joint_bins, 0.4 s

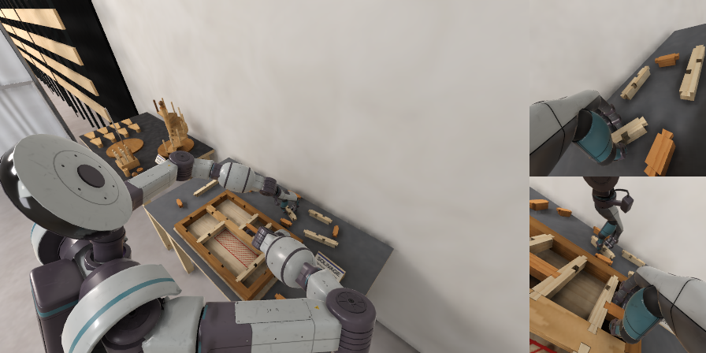R joints 101 45 -108 119 30 -69 94, 639 -103 829, 0 1 -100, 100 -1 0, 20, tips 20 37 153, 34 77 154, 9 78 154. L joints 102 26 -105 75 57 -39 47, 883 38 810, 0 0 -100, -93 36 0, 25, tips 22 -35 154, 34 -80 155, 9 -82 155. Torso joints 481. Base. Camera 135 -567 1848, 53 57 -63, 69 -72 -6

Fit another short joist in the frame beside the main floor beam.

129 128 129 129 129 127 127 53 128 124 129 128 131 128 128 131 129 128 128 128 128 128 128 128 11 129 119 125 127 133 127 128 132 127 128 128 128 128
